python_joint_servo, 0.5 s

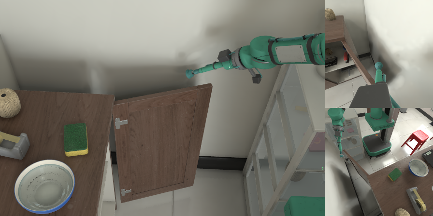R joints -30 11 49 71 -95 -30 74, 633 476 791, 32 68 -66, 94 -28 17, 40. Torso joints 403. Camera -353 572 1758, 65 -1 -76, 3 -100 4
arm.servo_j([-0.515, 0.186, 0.863, 1.232, -1.663, -0.530, 1.291])
arm.gripper.move(0.040)
torso.move(0.403)

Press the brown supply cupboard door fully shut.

arm.servo_j([-0.505, 0.170, 0.996, 1.215, -1.466, -0.561, 1.139])
